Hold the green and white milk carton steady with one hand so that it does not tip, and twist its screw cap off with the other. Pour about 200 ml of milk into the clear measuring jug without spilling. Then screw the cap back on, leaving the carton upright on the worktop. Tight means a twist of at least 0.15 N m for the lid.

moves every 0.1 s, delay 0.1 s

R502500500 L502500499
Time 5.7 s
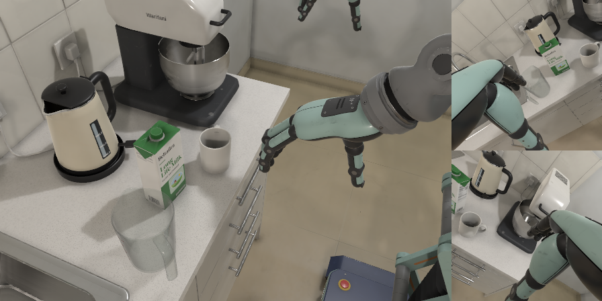C546 R555600443499600500408499540096t515488623i521606624m504606625r487607622e645546487 L529599337500600500591500460096t515512623i521394624m504394625r487393622e598571258

Lt500501499i500498499
Lt500508497i500491496m500495498r500498499
Lt499515492i500485492m500486492r500491495
Lt502520487i500479486m500484489r500485490
Lt499516487i500482485m500485488r500483488
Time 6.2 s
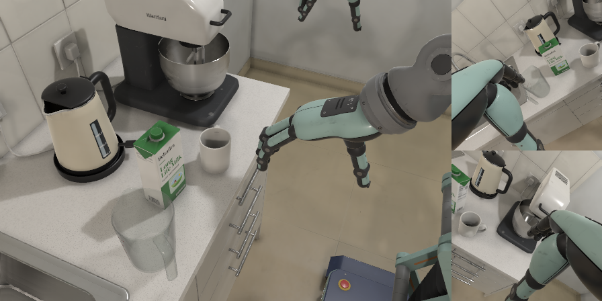C546 R555600443500600500408500540096t515488623i521606624m504606625r487607622e645546487 L529599338500600500591500460096t515526616i521381618m504382618r487385617e598571259

Lt499509492i500489489
Lt499505495m500492493r500492494
Lt500502497m500495496r500494495
Lt501500500i500501501m500499500r500498499
L502500499502500500500t500495505i500504504m500505505r500506505
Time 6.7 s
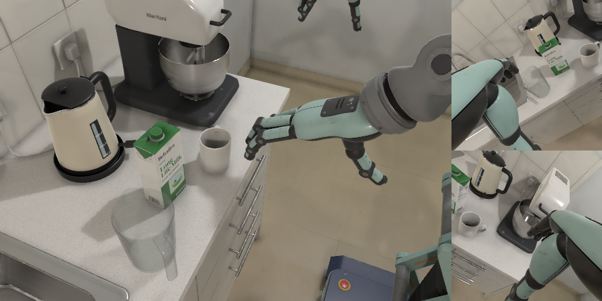C546 R555600443500600500408500540096t515488623i521606624m504606625r487607622e645546487 L529599338500600500591500460096t515536607i521371607m504370608r487370606e598571259

L501501500505501499500t500490508i500508507m500509508r500511508
L499503501511502498500t500488509i500510508m500511508r500512509
L496507503517502498500t500490507i500511508m500511508r500511507
R501499498 L493510505523503498500i500507505m500505504r500505503
L491511507527504497500t500496502i500507504m500505503r500504502
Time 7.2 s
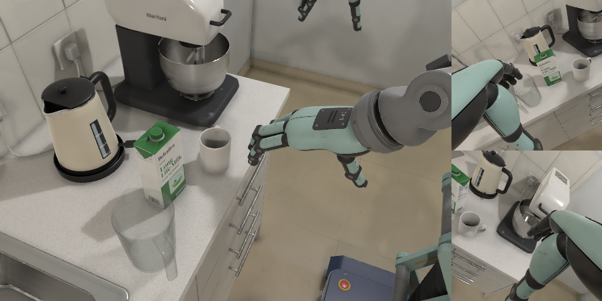C546 R555600443500600500408500540096t515488623i521606624m504606625r487607622e645546487 L527602341503597524590508457096t515522618i521384618m504384620r487386617e596585255

L490509508529503497500t500497502m500503502
L488506508529502499500t500499500i500505502m500504501r500501501
L487503507530501501500t501487503i500512504m500508502
L485502506530499502500t500503498i500500501m500500501
L483502504529497502500t500497501i500498499m500499500
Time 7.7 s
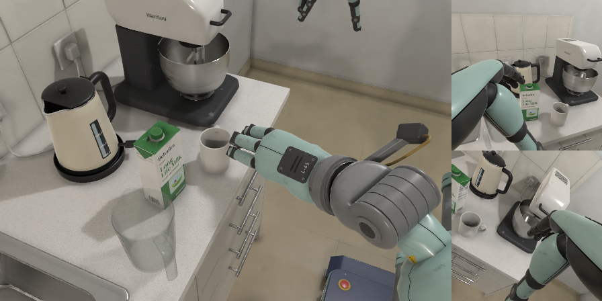C546 R555600443500600500408500540096t515488623i521606624m504606625r487607622e645546487 L518604348505570571589529465096t515513621i521394623m504391623r487387618e596611253

L483502502529496503500t500505499i500494498m500496499e499503501
L482505499530493503500
L479510496529490502500m500499500
L479515500528489501500e489538516
L480518507528489500500
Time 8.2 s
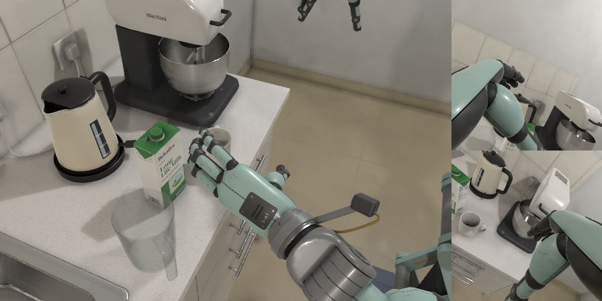C546 R555600443500600500408500540096t515488623i521606624m504606625r487607622e645546487 L503607349490523597590544498096t515518620i521388621m504387622r487387618e597626255

L481520514527488499500
L484522520526488499500
L487524527526487498500
L490526536526487496500
L494527544525486493500e491555577
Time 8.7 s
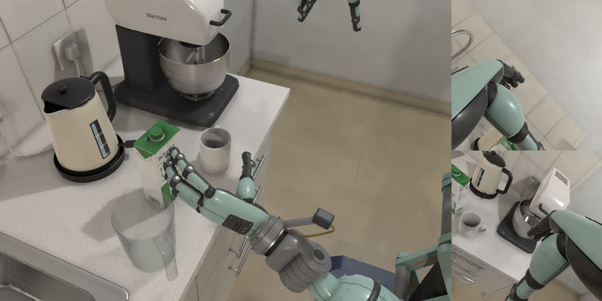C546 R554600443500600500408500540096t515488623i521606624m504606625r487607622e645546487 L493617362468476592587531538096t515518620i521388621m504387622r487387618e594662281

L498528550522485491500
L501530552518483490500
L501534550513481487500
L502538543508479485500
L501542530502478484500e506510567
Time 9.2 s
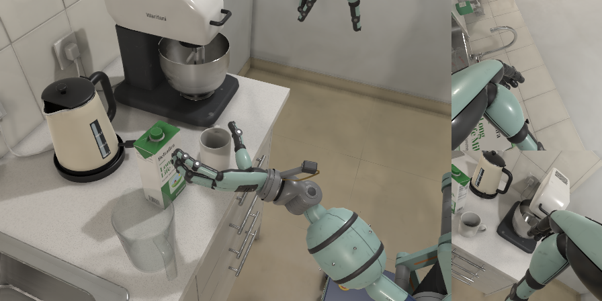C546 R554600443500600500408500540096t515488623i521606624m504606625r487607622e645546487 L491634388434462565571498570096t515518620i521388621m504387622r487387618e596680321

L501545516496478483500e496500543
L500546501491477484500e485492521
L499542490489478486500e480489510
L499535484489481488500e481489507
L500527485491485490500e487492509
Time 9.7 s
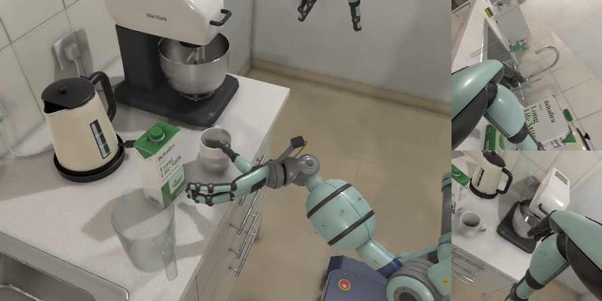C546 R554600443500600500408500540096t515488623i521606624m504606625r487607622e645546487 L490658388407491536536496593096t515518620i521388621m504387622r487387618e593679331

L501517489494490493500
L502510493496494496500
hold
hold
hold
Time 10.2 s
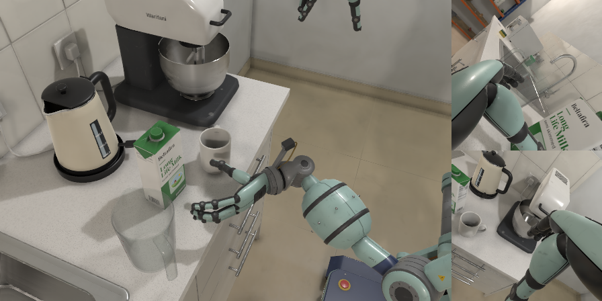C546 R555600443500600500408500540096t515488623i521606624m504606625r487607622e645546487 L490664385403500526526500597096t515518620i521388621m504387622r487387618e593679333

hold
hold
hold
L502498499
hold
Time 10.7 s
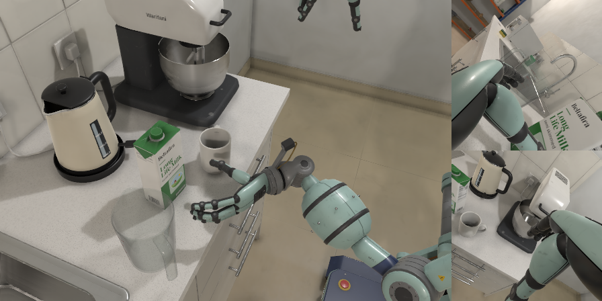C546 R555600443500600500408500540096t515488623i521606624m504606625r487607622e645546487 L490664385404500526526500596096t515518620i521388621m504387622r487387618e593679333

L502499499
hold
hold
L499499502
L495499505
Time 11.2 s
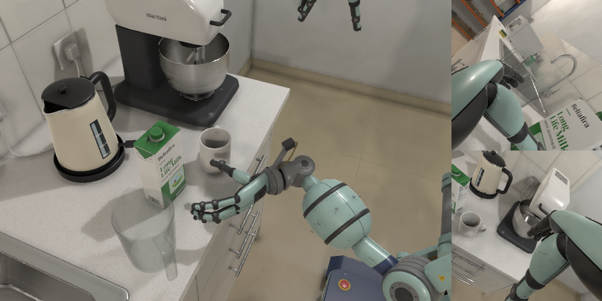C546 R555600443500600500408500540096t515488623i521606624m504606625r487607622e645546487 L489664385404500526526500596096t515518620i521388621m504387622r487387618e593679333

L490499509
L485500512500501500500
L480501515500504500500
L477500515500506500500
R502499499 L476499513500509500500
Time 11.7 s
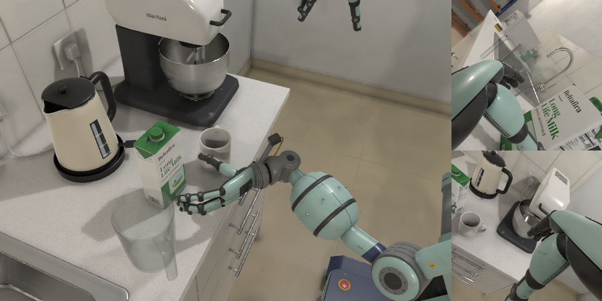C546 R555600443500600500408500540096t515488623i521606624m504606625r487607622e645546487 L480665392405500531531500595096t515518620i521388621m504387622r487387618e587675340

L476499510500511500500
L478499507500512500500e479483501
L481498506500511499500e480484499
L486498503500509499500e484487502
L491499503500507500500
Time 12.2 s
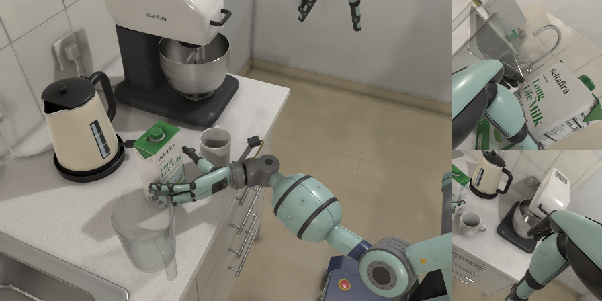C546 R555600443500600500408500540096t515488623i521606624m504606625r487607622e645546487 L468665398413500549549500587096t515518620i521388621m504387622r487387618e580669337

L495498502500504500500
L498498501500502500500
L500498499
hold
hold
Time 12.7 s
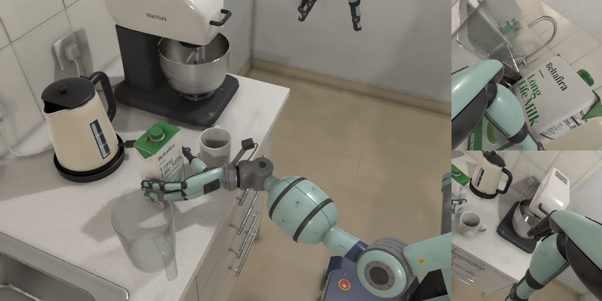C546 R555600443500600500408500540096t515488623i521606624m504606625r487607622e645546487 L466665399415500552552500585096t515518620i521388621m504387622r487387618e579668337

hold
hold
Ri501500500r500492501
Ri502500500m501500500r500462496
Rm502500500r502437471
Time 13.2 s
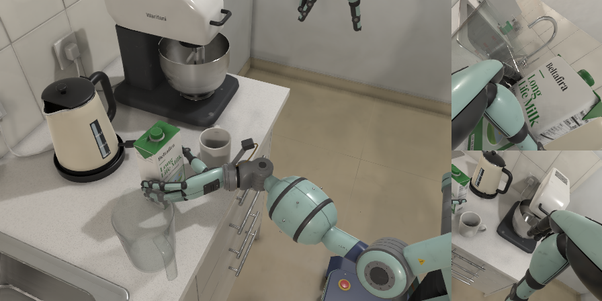C546 R555600443500600500408500540096t515488623i522605624m504606625r487593623e645546487 L466665399415500552552500585096t515518620i521388621m504387622r487387618e579668337

Rm502500500r502447450
Ri501500500r503473454
Rr501496473
hold
Rr500501496
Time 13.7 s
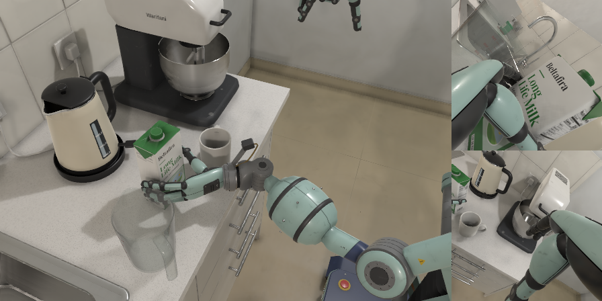C546 R555600443500600500408500540096t515488623i524605624m506606625r490540568e645546487 L466665399415500552552500585096t515518620i521388621m504387622r487387618e579668337

Lt500496502i500504502m500504502r500503502
Lt500495503i500506503m500506503r500505503
Li500506503r500505503
Lt500495502i500505502m500505501r500505502
Lt500499501i500504502m500505501r500505501
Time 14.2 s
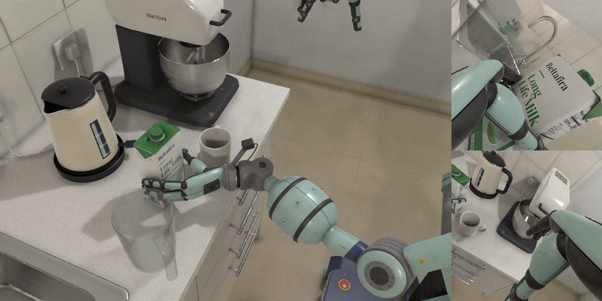C546 R555600443500600500408500540096t515488623i524605624m506606625r490540566e645546487 L466665399415500552552500585096t515515622i521395624m504394625r488392621e579668337

Lr500505500
Li500497499m500506500r500505500
Lr500505500
Lm500504500r500505500
Lm500505500r500505500
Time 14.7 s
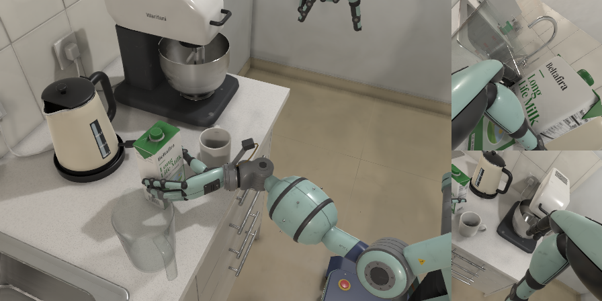C546 R555600443500600500408500540096t515488623i524605624m506606625r490540566e645546487 L466665399415500552552500585096t515516621i521393623m504402625r488402621e579668337

Lm500505500r500505500
Lm500505500r500505500
Lt500478506i500510503r500501500
Lt501459506i499520505m500509500r500499500
Lt501444502i499527504m500514499
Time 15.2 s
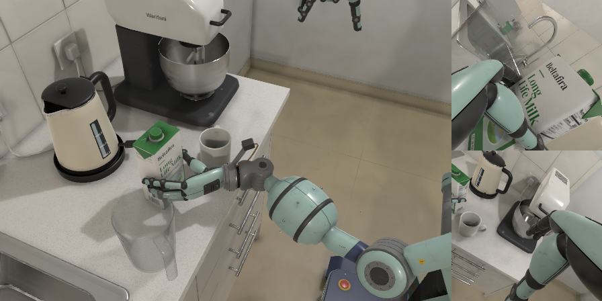C546 R555600443500600500408500540096t515488623i524605624m506606625r490540566e645546487 L466665399415500552552500585095t515510624i521396625m504403625r487402621e579668337

Lt501450501i499526504m500518499r500509501
Li500527504r500512501
Lt500458499i500525504m501519499
hold
Lr501509501
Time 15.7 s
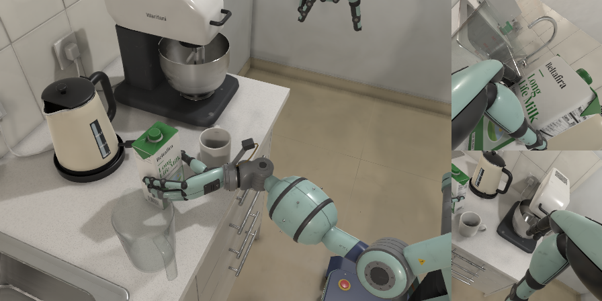C546 R555600443500600500408500540096t515488623i524605624m506606625r490540566e645546487 L466665399415500552552500585086t516502625i521398625m504403625r487403621e579668337

hold
Rt500503501i500494501m500497500 L501497499
Rt500507501i500490501m500493500 L501495499
Rt500510501i500488501m500490500 L504491499500501500500t499459499i499525503r500510501
Rt500510500i500489500m500489500 L509485498
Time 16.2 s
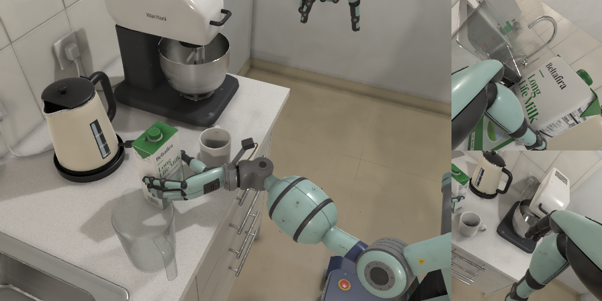C546 R554600443500600500408500540088t515495624i524595626m506600625r490540566e645546487 L466664399415501553553500585086t514502625i521399625m504403626r487403622e579669336

R503499498500501500500t500510500i500490500m500489500 L518480496
R504500496500503500500t500510500i500490500m500489500 L527477494t504459500i500522503r501511501
R503503493500507501500t500511500i500490500m500489500 L536478491500501501500
R502507490500511501500t500511500i500496500m500489500 L544482489500502501500e513510481
R501510487500514500500t500505500i500496500m500495500 L548489487500502501500e516511479
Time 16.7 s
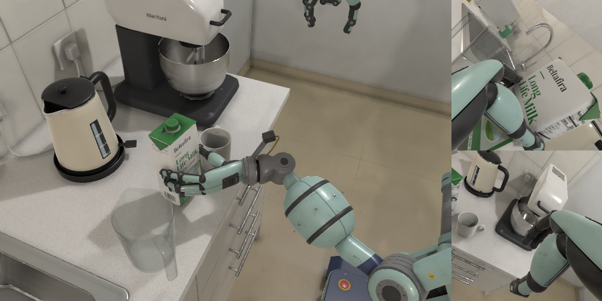C546 R554602441499600500413499549056t515511624i524580626m506582625r490540566e642544483 L481656395416501554554500584086t512503625i521400626m503404626r487403622e586674327

R501511485500517500500t500504500i500496500m500495500 L549495488500502501500e519512481
R501512484500518500500t500503500 L550498491500502501500t505459500i499522503m501518499e521511484
R501513484500519500500t500499500i500499500m500499500 L551500495500502501500e522510488
R501513484500519500500t500507499i500496499m500496499r500500499 L551502500500502501500e522510493
R501513484501519500500t500501500i500500499m500499500 L551506505501502501500e522510498
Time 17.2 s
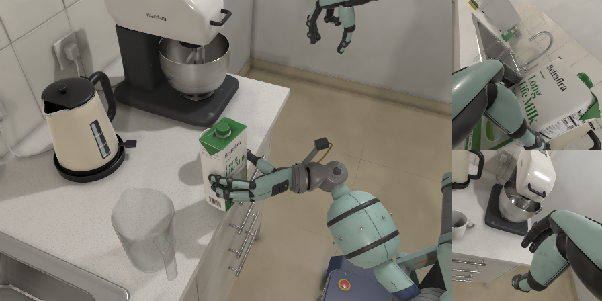C546 R553609433500600500434500575047t515515624i524576625m506577625r490540566e633541469 L508656391418501557557500582086t513503625i521400626m503404626r487404622e600681316

R501513484501519500500t500503500i500499500m500498500 L550508509501502501500
R501513484500519500500t500499500i500502500m500501500 L550509513500502501500
R501513485500519500500 L549510516500502501500
R501513485500518500500i500501500 L547510520500502501500
R501514484500518500500 L545509525t505460500r501511501
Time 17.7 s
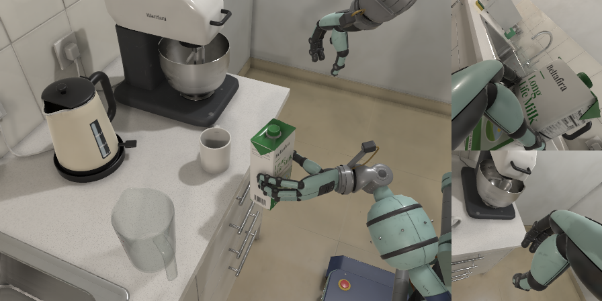C546 R553617425500600500465500594045t515517624i524577625m506576625r490540566e623544455 L533662398420501559559500580086t514503625i521400626m503404626r487404622e615687316

R501516484500519500500e470527484 L544509528500502500500e514506523
R501517484500519500500e467537491 L539508528e511504523
R500519485500519500500e467541493 L533508525e510504522
R500519486500517500500e471540492 L526506519500501501500
R501518487500515500500e475538492 L518502512
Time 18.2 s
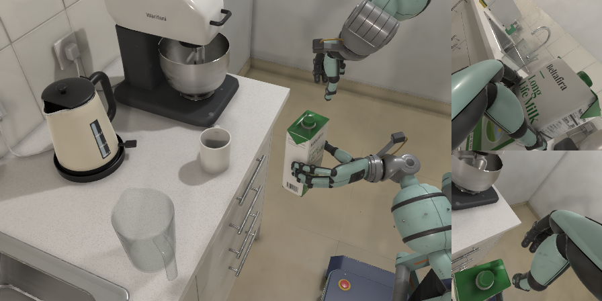C546 R552627417500600500499500600045t515517624i524577625m506577625r490540566e610558449 L552667411421501561561500579086t515503625i520400626m503404626r487404622e625690326

R502513489500512501500e481531493 L511500506t502460500i499523503r501510501
R502508492500509501500e486524495
R502504496500505500500e490518496
hold
Lt501461500
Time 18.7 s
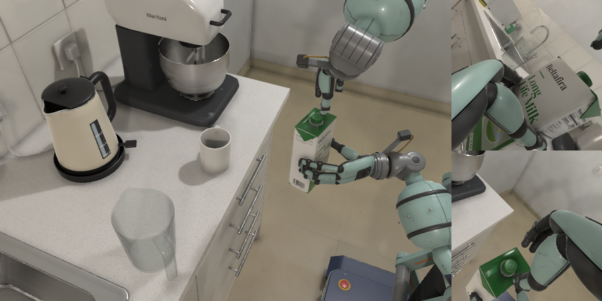C546 R552631414500600500513500599045t515517624i524577625m506576625r490540566e605566447 L554667413421501561561500579086t515503625i520400626m503404626r487404622e626690327

hold
hold
hold
hold
R504498498
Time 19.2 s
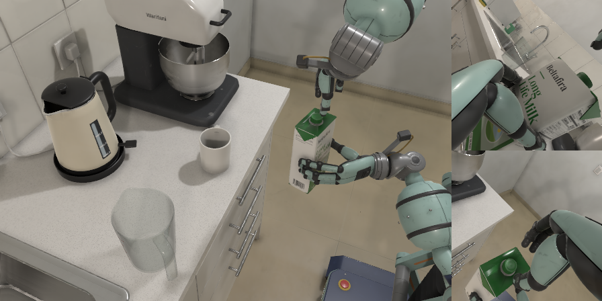C546 R552631414500600500513500599045t515517624i524577625m506576625r490540566e605566447 L554667413421501561561500579086t514503625i520401626m503405626r487404622e626690327

hold
hold
hold
R502501500 L501498500501500501500
R502503500e493515502 L501498501502500501500
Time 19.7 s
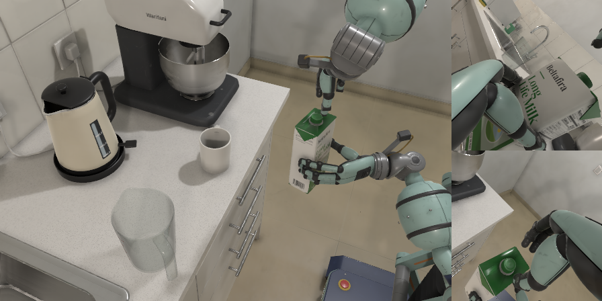C546 R552631414500600500513500599045t515517624i524577625m506576625r490540566e605566447 L554667413421500561561500579086t514503625i520401626m503405626r487404622e626690327

R501507500e492520504 L500498501502500502500
R500510501e492520503 L500499501502500502500
R500510501e492520502 L500499500502500502500
R500509500e493519502 L501498500
R501508500e494518502 L501498500
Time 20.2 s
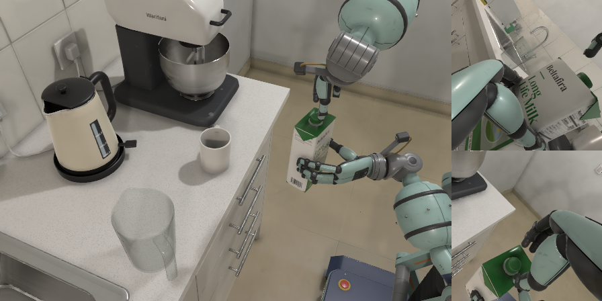C546 R551636414500600500513500599045t515517624i524577625m506576625r490540566e602573450 L553667414421496561561499579086t514503625i520401626m503405626r487404622e625690327

R502505500e495516501 L502498500500500501500
R502502500
hold
hold
Li500522503m502518499r502511501
